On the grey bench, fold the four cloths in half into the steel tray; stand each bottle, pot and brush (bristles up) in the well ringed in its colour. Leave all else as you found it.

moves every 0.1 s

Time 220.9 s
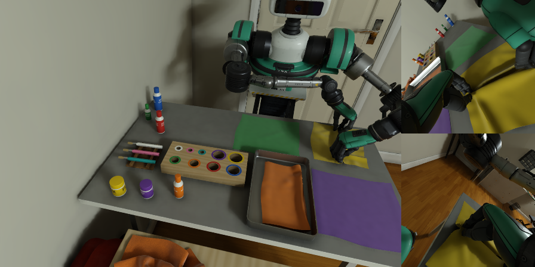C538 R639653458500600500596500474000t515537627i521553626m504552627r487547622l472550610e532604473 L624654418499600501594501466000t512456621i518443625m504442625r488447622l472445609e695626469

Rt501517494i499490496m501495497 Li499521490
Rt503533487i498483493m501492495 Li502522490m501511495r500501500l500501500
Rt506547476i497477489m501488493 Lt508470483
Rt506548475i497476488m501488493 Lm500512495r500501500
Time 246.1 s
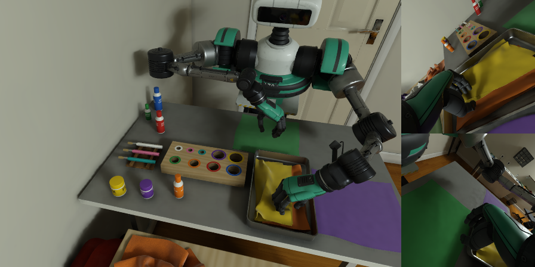C538 R558637432500600500597500477026t515526624i521568625m504567625r488568622l472570609e460591473 L560651362500600500597500477026t515474624i521432625m504433625r487432621l472431609e637622413

L498500494
L499500495
L500499496
L500499498
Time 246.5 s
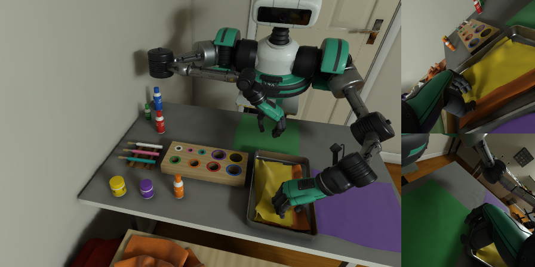C538 R558637432500600500597500477026t515526624i521568625m504567625r488568622l472570609e460591473 L560651360500600500597500477026t515474624i521432625m504433625r487432621l472431609e635621412

hold
hold
Rt500494500i500506500m500506500r500506500l500506500 L500495501t500507500i500494500m500493500r500493500l500493500
R501500501t500489500i500511500m500511500r500511500l500511500 L499489502t500511500i500489500m500488500r500488500l500488500
R501499503500501500500m500510500l500510500 L499482503
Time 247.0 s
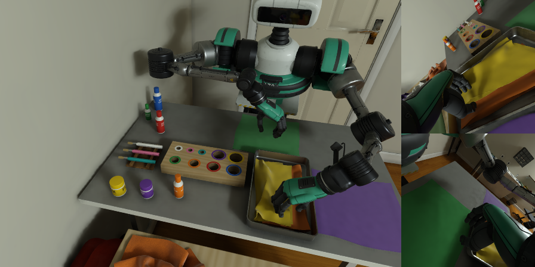C538 R558637432500600500597500477037t515521624i521573625m504573625r488573622l472575610e460591473 L559649360500600500597500477038t515480624i521427625m504427625r487426621l472424610e635621412

R502499504 L498479506
R502499504499501500500 L495479513
R503500504499501500500 L490482521500501500500
R502500505500502500500 L487486528500502500500
